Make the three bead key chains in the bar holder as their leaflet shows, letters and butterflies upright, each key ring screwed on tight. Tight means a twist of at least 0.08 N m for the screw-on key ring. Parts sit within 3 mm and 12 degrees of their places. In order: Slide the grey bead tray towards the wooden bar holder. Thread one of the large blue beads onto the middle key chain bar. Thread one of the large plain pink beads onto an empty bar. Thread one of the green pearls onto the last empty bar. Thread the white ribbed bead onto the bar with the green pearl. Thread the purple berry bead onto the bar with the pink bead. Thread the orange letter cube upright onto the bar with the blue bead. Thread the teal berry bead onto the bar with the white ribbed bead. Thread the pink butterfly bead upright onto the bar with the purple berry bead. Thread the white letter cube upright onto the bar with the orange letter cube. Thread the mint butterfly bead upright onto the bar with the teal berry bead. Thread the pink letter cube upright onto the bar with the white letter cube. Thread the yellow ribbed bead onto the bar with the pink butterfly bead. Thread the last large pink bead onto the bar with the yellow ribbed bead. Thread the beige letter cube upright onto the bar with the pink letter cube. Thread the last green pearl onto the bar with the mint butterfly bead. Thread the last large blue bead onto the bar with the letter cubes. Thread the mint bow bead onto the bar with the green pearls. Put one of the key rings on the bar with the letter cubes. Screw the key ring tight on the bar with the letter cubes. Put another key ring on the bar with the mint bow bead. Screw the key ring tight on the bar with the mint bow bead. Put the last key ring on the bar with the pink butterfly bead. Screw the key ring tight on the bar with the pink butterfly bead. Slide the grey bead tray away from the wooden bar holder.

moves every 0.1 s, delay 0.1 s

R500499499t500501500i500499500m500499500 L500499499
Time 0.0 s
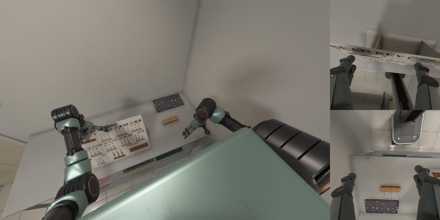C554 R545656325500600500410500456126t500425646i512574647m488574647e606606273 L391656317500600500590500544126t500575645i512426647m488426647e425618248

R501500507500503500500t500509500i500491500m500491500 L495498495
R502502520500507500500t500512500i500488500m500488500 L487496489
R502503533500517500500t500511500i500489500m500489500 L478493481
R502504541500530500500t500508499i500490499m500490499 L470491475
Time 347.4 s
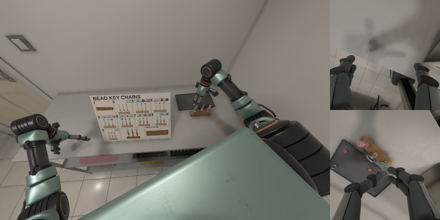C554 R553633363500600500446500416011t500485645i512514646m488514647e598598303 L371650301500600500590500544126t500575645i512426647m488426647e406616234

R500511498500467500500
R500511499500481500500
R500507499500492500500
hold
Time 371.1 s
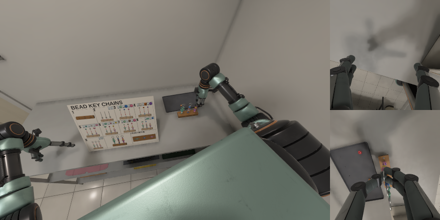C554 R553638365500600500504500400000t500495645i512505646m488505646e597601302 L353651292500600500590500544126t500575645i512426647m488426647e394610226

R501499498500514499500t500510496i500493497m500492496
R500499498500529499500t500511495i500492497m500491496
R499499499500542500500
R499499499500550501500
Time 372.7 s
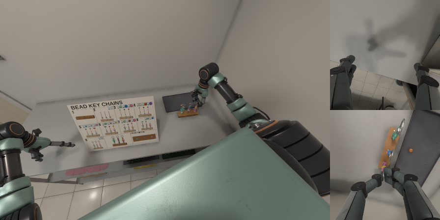C554 R552638366500600500460500592000t500495645i512504646m488505646e595602302 L353651292500600500590500544126t500575645i512426647m488426647e394610226

R501499499500532501500
R500499499500512501500
hold
R500499499
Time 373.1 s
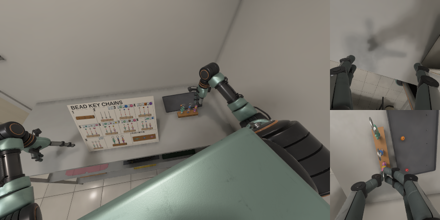C554 R552638366500600500499500600000t500495645i512504646m488505646e595602302 L353651292500600500590500544126t500575645i512426647m488426647e394610226

hold
hold
hold
R500500500
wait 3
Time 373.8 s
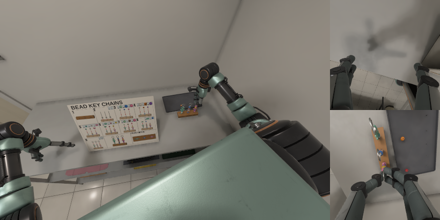C554 R552638366500600500498500600000t500495645i512505647m488505646e595602303 L353651292500600500590500544126t500575645i512426647m488426647e394610226

Rt500506497i500496498m500495498
Rt500500501i500499500m500499500
Rt500498500i500502500m500502500
Rt500497500i500503500m500503500
Rt500496500i500504500m500504500
Rt500490500i500508500m500508500
Rt500489500m500506500
Rt500490500
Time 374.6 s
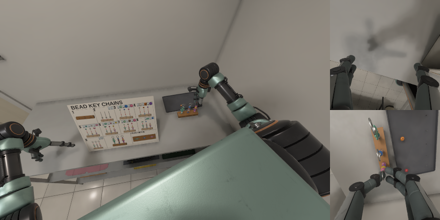C554 R552638366500600500498500600001t500491645i512509647m488510646e595602302 L353651292500600500590500544126t500575645i512426647m488426647e394610226

Rt500494500
Rt500500501
R501496499500495499500t500502500
R502490498500486500500t500503500
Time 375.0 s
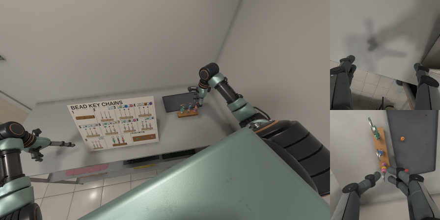C554 R552638366500600500498500600015t500482645i512514647m488514646e595602302 L353651292500600500590500544126t500575645i512426647m488426647e394610226

R501487498500472500500
R501487497500456500500
R501490497500448500500
R501494498500446500500
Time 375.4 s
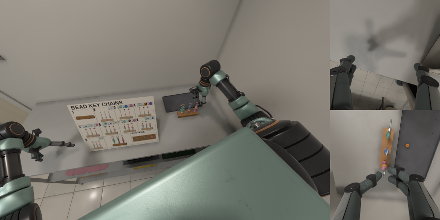C554 R553634365500600500458500591012t500485645i512514647m488514647e596600304 L353651292500600500590500544126t500575645i512426647m488426647e394610226

R501498498500443500500
R501499498500445500500
R501499498500445500500
R501499498500445500500
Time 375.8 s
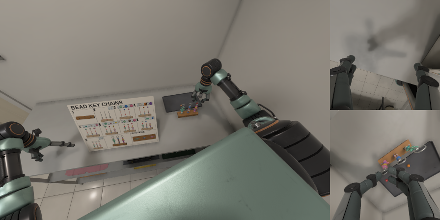C554 R553632365500600500404500529012t500485645i512514647m488514647e598599304 L353651292500600500590500544126t500575645i512426647m488426647e394610226

R501499499500443500500
R501499499500444500500
R501499499501444500500
R502500499501445500500
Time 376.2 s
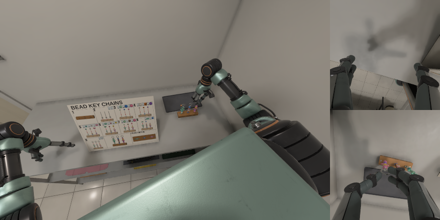C554 R553632365500600500415500448012t500485645i512514647m488514647e598598304 L353651292500600500590500544126t500575645i512426647m488426647e394610226

R502502498500446499500
R501507498500450499500
R500511498500461500500
R500512499500474500500
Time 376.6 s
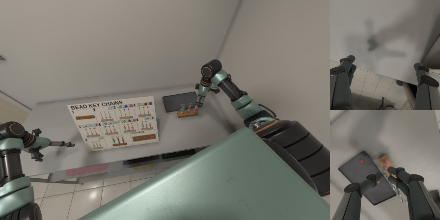C554 R553634365500600500478500402012t500485645i512514647m488514647e598599303 L353651292500600500590500544126t500575645i512426647m488426647e394610226

R501509499500486500500
R501504499
hold
R500499499
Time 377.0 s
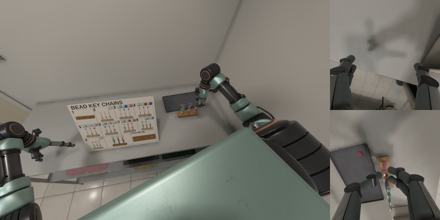C554 R554638365500600500503500400012t500485645i512514647m488514647e598600301 L353651292500600500590500544126t500575645i512426647m488426647e394610226

hold
Rt500505500i500495500m500495500
hold
Rt500505500i500495500m500495500
Rt500505500i500495500m500495500
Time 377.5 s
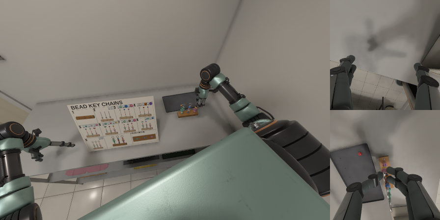C554 R554638365500600500503500400004t500489645i512510647m488510647e597601301 L353651292500600500590500544126t500575645i512426647m488426647e394610226

Rt500505500i500495500m500495500
Rt500501500i500499500m500499500
Rt500504498i500497498m500497498
Rt500505497i500496498m500496498
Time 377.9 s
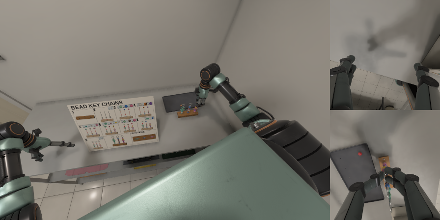C554 R554638365500600500503500400000t500491646i512507647m488508647e597601302 L353651292500600500590500544126t500575645i512426647m488426647e394610226

R500499499500507500500t500508497i500494498m500493498
R500499499500520500500t500507497i500494498m500493498
R500499499500534500500
R500499499500546500500t500506498i500495498m500494497
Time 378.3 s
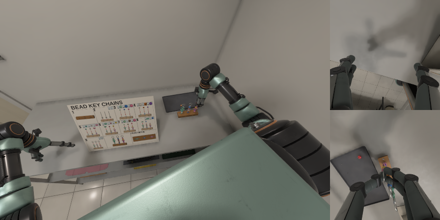C554 R553638365500600500482500402000t500495644i512504646m488506647e597601302 L353651292500600500590500544126t500575645i512426647m488426647e394610226

R499499499500552500500
R499499499501555500500
R500500500501555500500t500507497i500494498m500493497
R500500500500555501500t500508496i500493497m500492496
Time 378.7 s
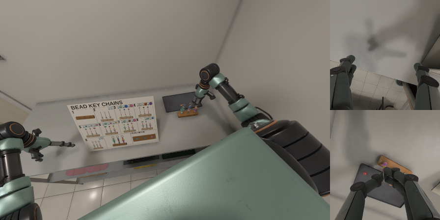C554 R553638365501600501418501443000t500495645i512504646m488506646e597601302 L353651292500600500590500544126t500575645i512426647m488426647e394610226

R500499500500555501500t500509495i500492496m500491496
R500499500500556500500
R500500500500556500500m500490496
R500499500500555501500
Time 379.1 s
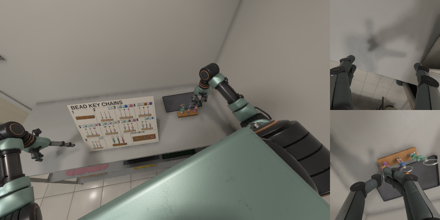C554 R553638365500600500402500522000t500495644i512504646m488506646e596602302 L353651292500600500590500544126t500575645i512426647m488426647e394610226

R501499500501556501500
R501499500501556500500
R501499500500556500500
R501499500500555500500
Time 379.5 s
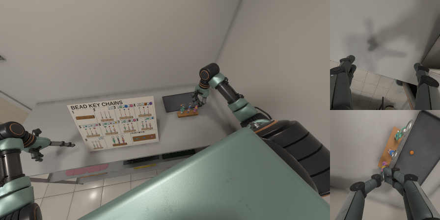C554 R553638366500600500451500587000t500495644i512504646m488505647e596602302 L353651292500600500590500544126t500575645i512426647m488426647e394610226

R501499500500542500500
R501499499500521500500
Rt500508496i500495498m500492496
Rt500507497i500496499m500493497
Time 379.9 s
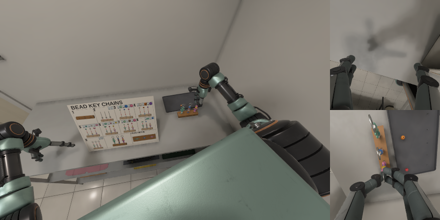C554 R553638366500600500498500600000t500495644i512504646m488505647e596602302 L353651292500600500590500544126t500575645i512426647m488426647e394610226

R501499499501500500500
hold
Ri500495498
Rt500504499i500498499m500497499
Rt500500499i500500499m500499500
Rt500498500i500502500m500501500
Rt500497500i500503500m500503500
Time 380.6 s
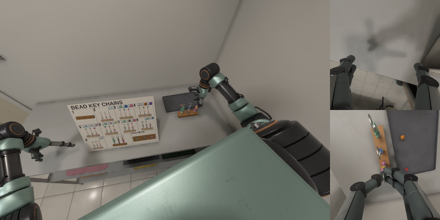C554 R553638366500600500498500600000t500494645i512505646m488506647e596601302 L353651292500600500590500544126t500575645i512426647m488426647e394610226

Rt500496500i500504500m500504499
Rt500492500i500508500m500507499
Rt500491501m500506500
Rt500494501
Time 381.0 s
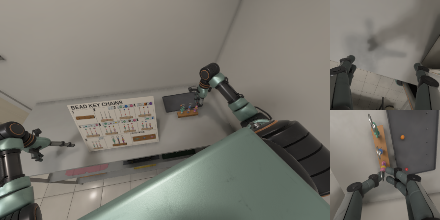C554 R553638366500600501498499600005t500488644i512510646m488511646e596601302 L353651292500600500590500544126t500575645i512426647m488426647e394610226

Rt500498501
hold
R500496499500495500500
R499490499500485500500
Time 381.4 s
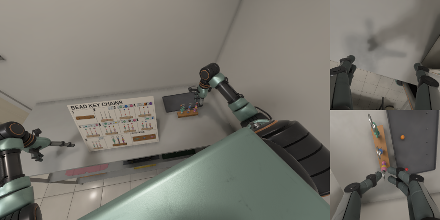C554 R553638366500600500497500600012t500485646i512514646m488514647e596601302 L353651292500600500590500544126t500575645i512426647m488426647e394610226

R498486498500472500500
R499486497500457500500
R501490497500448500500
R501495498500444500500
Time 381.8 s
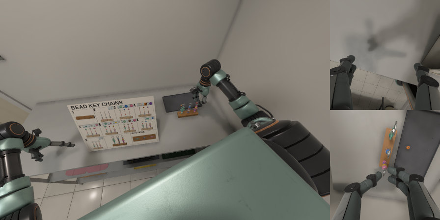C554 R553633365500600501449500586012t500485646i512514646m488514647e597600304 L353651292500600500590500544126t500575645i512426647m488426647e394610226

R501498498500444500500
R501499498500444500500
R501499498500444500500
R501499498500444500500
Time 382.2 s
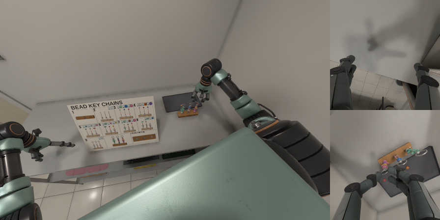C554 R553632365500600501402500520012t500485646i512514646m488514647e598598304 L353651292500600500590500544126t500575645i512426647m488426647e394610226

R501499499500443499500
R501499499500445499500
R501499499500444500500
R502499499500444500500
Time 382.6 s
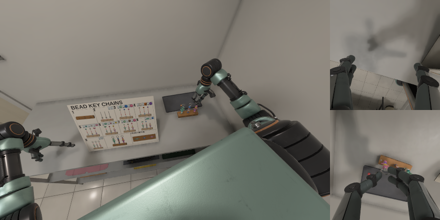C554 R553632365500600500421500439012t500485646i512514646m488514647e598599304 L353651292500600500590500544126t500575645i512426647m488426647e394610226

R502502499500447500500
R501507498500450500500
R500511498500460500500
R500512498501474500500
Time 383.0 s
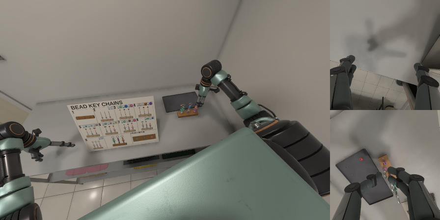C554 R553635365500600500485500401012t500485646i512514646m488514647e598599303 L353651292500600500590500544126t500575645i512426647m488426647e394610226

R501510499501486500500
R501504499500495500500
hold
hold
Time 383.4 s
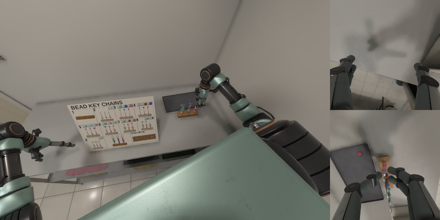C554 R554638365500600500504500400012t500485646i512514646m488514647e598600301 L353651292500600500590500544126t500575645i512426647m488426647e394610226

Rt500505500i500496500m500496500
Rm500495500
Rt500505500i500496500m500495500
Rt500505500i500495500m500495500
Rt500505500m500495500
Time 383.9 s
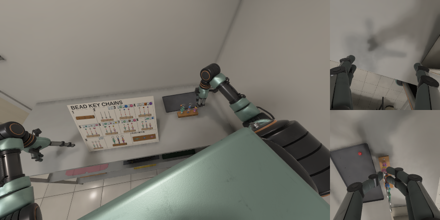C554 R554638365500600500504500400004t500489646i512510646m488510647e598600301 L353651292500600500590500544126t500575645i512426647m488426647e394610226

Rt500504500i500495500m500495500
Rt500503499i500499500m500498499
Rt500506496i500497498m500495497
R500499499500502500500t500507496i500496498m500494497
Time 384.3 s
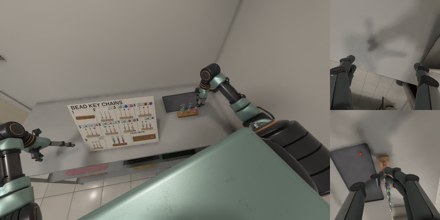C554 R554638365500600500504500400000t500492646i512506647m488507648e598600302 L353651292500600500590500544126t500575645i512426647m488426647e394610226

R500499499500514500500t500509496i500494497m500492497
R500499499500527500500
R500499499500540500500i500495498
R499499499500550500500
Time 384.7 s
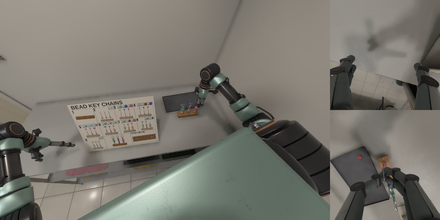C554 R553638365500600500483500401000t500495644i512505646m488506647e597601302 L353651292500600500590500544126t500575645i512426647m488426647e394610226

R499499499500554500500
R500499499500555500500t500508496i500495498m500492496
R500499500500555500500t500509496i500494498m500491496
R500499500500554501500t500510495i500493497m500490495
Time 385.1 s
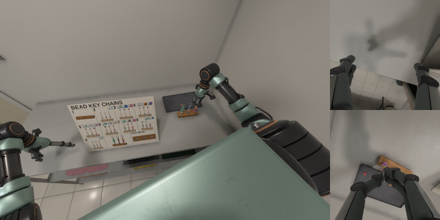C554 R553638365500600500418500443000t500495644i512505646m488506647e597601302 L353651292500600500590500544126t500575645i512426647m488426647e394610226

R499499500501555501500
R500499500500556500500
R500499500500555500500
R500499500500556500500
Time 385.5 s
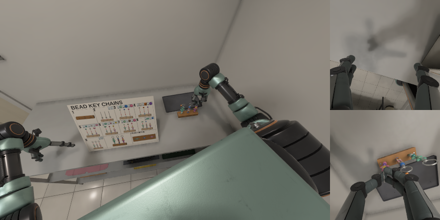C554 R553638365500600500402500521000t500496645i512505646m488506646e596601302 L353651292500600500590500544126t500575645i512426647m488426647e394610226

R501499500500555500500
R501499500501555500500
R502499500501555500500
R502499500500551501500
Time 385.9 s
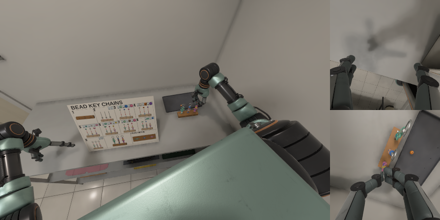C554 R553638366500600500451500587000t500495645i512505646m488506646e596602302 L353651292500600500590500544126t500575645i512426647m488426647e394610226

R501499500500531501500
R501499499500512500500
hold
hold
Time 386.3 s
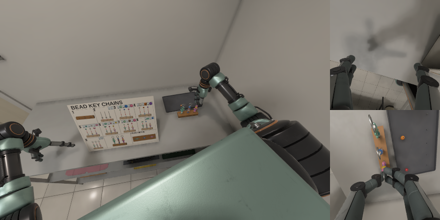C554 R553638366500600500498500600000t500495645i512505646m488506646e596601302 L353651292500600500590500544126t500575645i512426647m488426647e394610226

Rt500508496i500495498m500493497
Rt500503499i500498499m500497499
Rt500499500i500501500m500501500
Rt500498500i500502500m500502500
R500500499t500496500i500504500m500503500
Rt500495500i500505500m500504500
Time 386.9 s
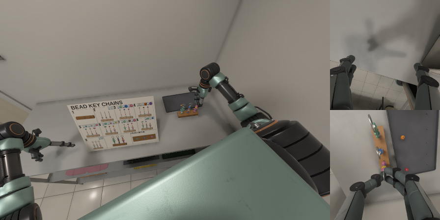C554 R553638366500600500498500600000t500494645i512506646m488507647e596601302 L353651292500600500590500544126t500575645i512426647m488426647e394610226

Rt500492501i500506501m500506500
Rt500491501i500505501
Rt500492501
Rt500494500i500502500m500502500
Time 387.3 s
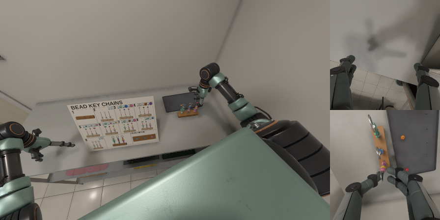C554 R553638366500600500498500600010t500486645i512512647m488513647e596601302 L353651292500600500590500544126t500575645i512426647m488426647e394610226

R500498499501498500500t500499500
R499492498501490500500t500502500i500501500
R499487498500480500500
R499486498500465500500
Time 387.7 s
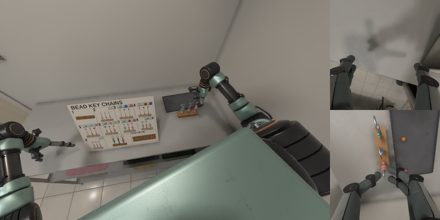C554 R553636366500600501487499599013t500484645i512514647m488514647e596601302 L353651292500600500590500544126t500575645i512426647m488426647e394610226

R500488497500452500500
R501492497500445500500
R501496498500443500500
R501499498500443499500
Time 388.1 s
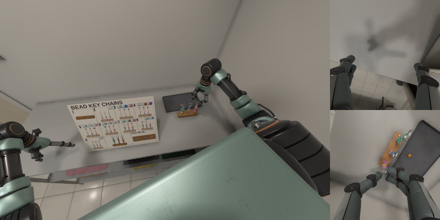C554 R553632365500600500425499567012t500485645i512514647m488514647e597599304 L353651292500600500590500544126t500575645i512426647m488426647e394610226

R501499498500443499500
R501499499500445500500
R501499499500445500500
R502499499500445500500
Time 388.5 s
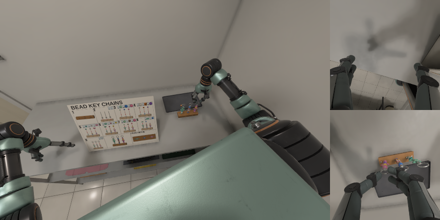C554 R553632365500600500401500488012t500485645i512514647m488514647e598599304 L353651292500600500590500544126t500575645i512426647m488426647e394610226

R501499498500444500500
R501499499500444500500
R501501499500444500500
R501505499500447500500
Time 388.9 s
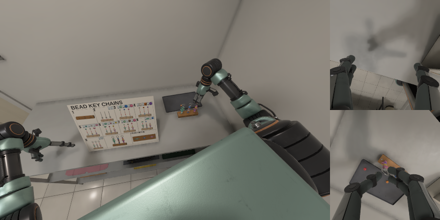C554 R553632365500600500442500418012t500485645i512514647m488514647e598598304 L353651292500600500590500544126t500575645i512426647m488426647e394610226

R501509498501453500500
R501511498501467500500
R501511499500481500500
R500507499500491500500
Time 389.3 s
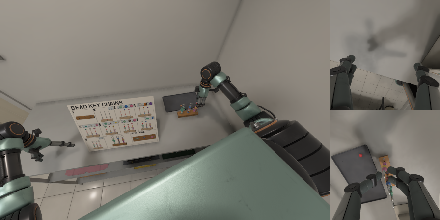C554 R553637365500600501499501400012t500485645i512514647m488514647e598599302 L353651292500600500590500544126t500575645i512426647m488426647e394610226

hold
hold
hold
Rt500505500i500495500m500495500
R501499499
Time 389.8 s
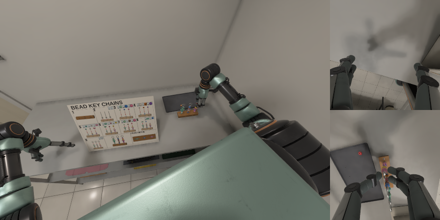C554 R553638365500600500504501400012t500485645i512514647m488514647e598600302 L353651292500600500590500544126t500575645i512426647m488426647e394610226

Rt500505500i500495500m500495500
Rt500505500i500495500m500494500
Rt500505500i500495500m500495500
Rt500501499i500499499m500499499
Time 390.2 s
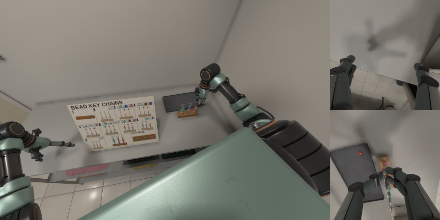C554 R553638365500600500503501400000t500491646i512508647m488508647e598600301 L353651292500600500590500544126t500575645i512426647m488426647e394610226

R500499499500507500500t500505498i500496498m500496498
R500499499500520500500t500509496i500493497m500493497
R500499499500534500500t500511495i500492496m500491496
R500499499500546500500t500505497i500496498m500494497
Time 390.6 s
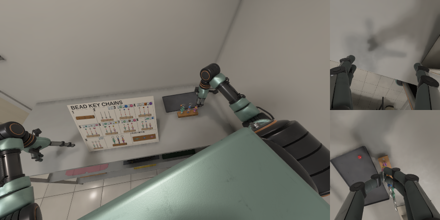C554 R553638365500600500483500401000t500495644i512504645m488506646e597601302 L353651292500600500590500544126t500575645i512426647m488426647e394610226

R499499499500554500500t500506497
R499499499500556500500i500496499m500493497
R499499499500556501500t500508496i500495498
R500499500500556501500t500509496i500494498m500492497
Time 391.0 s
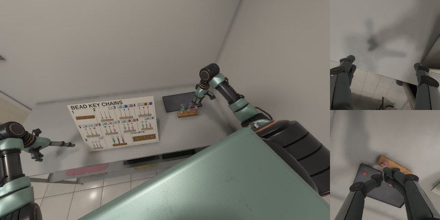C554 R553638365500600500418500443000t500495644i512504645m488506646e597601302 L353651292500600500590500544126t500575645i512426647m488426647e394610226

R500499500500555500500
R500499500500556500500
R500499500500555500500m500491496
R501499500500556500500
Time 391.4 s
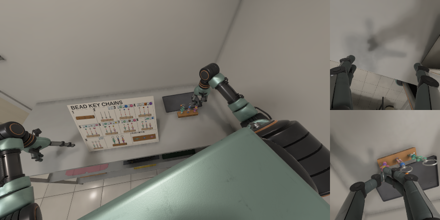C554 R553638365500600500402500522000t500495644i512504646m488506646e596602302 L353651292500600500590500544126t500575645i512426647m488426647e394610226

R501499500501555500500
R501499500501555500500
R501499500500555501500
R501499500500555501500
